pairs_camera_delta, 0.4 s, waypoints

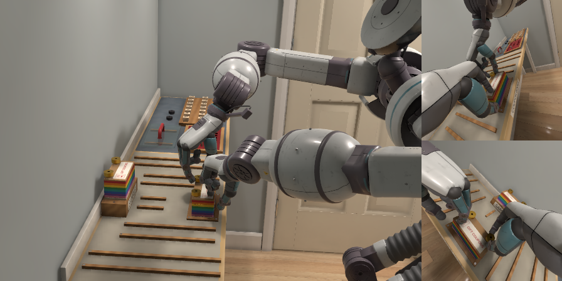R -35 96 1479, 3 94 34, -93 15 -33, 7, tips 18 39 153, 24 77 155, 9 54 84. L 13 145 1373, -17 79 59, 50 58 -64, 17, tips 22 -32 153, 23 -84 154, 9 -54 93. Base. Camera 681, 4 -94 -35

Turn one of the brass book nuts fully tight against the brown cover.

R: position x=+0 y=+2 z=+1 rotation rx=-0.1 ry=+3.7 rz=+1.4 grip=-7 thumb thumb_x=+8 thumb_y=+30 thumb_z=-11 index index_x=+5 index_y=-30 index_z=-12 middle middle_x=+0 middle_y=+1 middle_z=-4 | L: position x=-1 y=+3 z=+1 rotation rx=-0.4 ry=+0.1 rz=-0.2 grip=-1 thumb thumb_x=+0 thumb_y=+0 thumb_z=+0 index index_x=+0 index_y=+0 index_z=+0 middle middle_x=+0 middle_y=+0 middle_z=+0 | base forward=+0 left=+0 turn_left=+0.0
